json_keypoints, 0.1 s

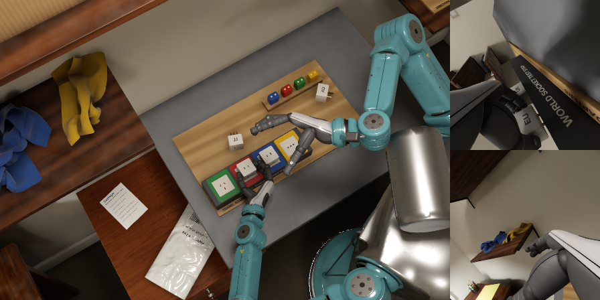R 422 126 1326, 35 89 -30, 93 -36 1, 96, tips 15 -12 123, 21 106 124, 4 106 125. L 519 75 927, 87 -42 -26, 43 90 -1, 39, tips 12 -19 124, 20 -72 125, 3 -73 126. Base. Camera 214 528 2421, 25 -29 -92, -83 -56 -4
{"right": {"points": [380.3, 19.3, 1361.9, 367.9, 146.8, 1325.2, 476.0, 104.8, 1326.0], "thumb": [15.0, -12.0, 123.1], "index": [21.2, 105.6, 124.3], "middle": [4.0, 106.3, 125.3]}, "left": {"points": [414.0, 125.2, 958.7, 531.1, 101.7, 927.1, 506.0, 48.9, 927.6], "thumb": [12.3, -19.0, 124.1], "index": [20.2, -71.9, 125.4], "middle": [3.4, -73.0, 125.7]}, "base": [0.0, 0.0, 0.000]}

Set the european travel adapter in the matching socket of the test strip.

{"right": {"points": [380.9, 19.2, 1361.9, 368.5, 146.7, 1325.3, 476.6, 104.7, 1326.1]}, "left": {"points": [414.2, 125.1, 960.4, 531.1, 101.8, 928.0, 505.9, 48.8, 928.5], "thumb": [12.3, -18.0, 124.1], "index": [20.2, -72.9, 125.3], "middle": [3.4, -74.0, 125.7]}, "base": [0.0, -0.2, 0.000]}
